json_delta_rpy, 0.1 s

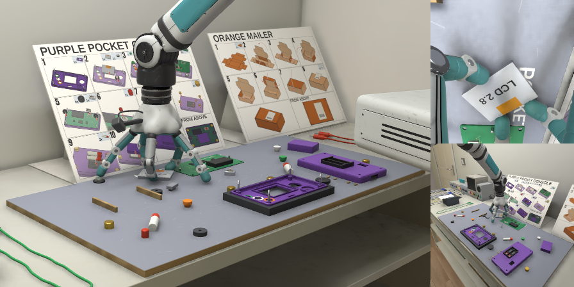R 616 343 16, 0 0 -100, 83 -56 0, 52, tips 0 -35 136, 106 -34 135, 20 27 135, -20 27 135, -106 -34 135. Base. Camera -617 859 424, 86 -45 -25, -46 -89 2

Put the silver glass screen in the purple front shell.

{"arm": {"position": {"x": -7.4, "y": -5.5, "z": 8.1}, "rotation": {"roll": 0.2, "pitch": -0.3, "yaw": 2.3}, "grip": 0.24, "index": {"index_x": -1.0, "index_y": 0.5, "index_z": 1.4}, "little": {"little_x": 1.0, "little_y": 0.5, "little_z": 1.4}}}
